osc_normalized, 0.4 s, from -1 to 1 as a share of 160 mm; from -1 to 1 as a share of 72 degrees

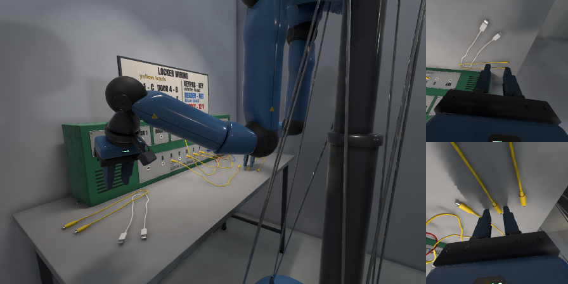R 358 -320 832, 1 40 -92, -100 3 0, 29. L 354 449 988, 46 -7 -88, 15 99 0, 29. Base. Camera -111 686 1157, 57 -80 -17, -82 -58 -2

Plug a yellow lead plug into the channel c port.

[-0.005, 0.003, -0.090, 0.000, 0.000, 0.000, 0.39, 0.000, 0.000, 0.000, 0.000, 0.000, 0.000, 0.38, 0.000, 0.000, 0.000]
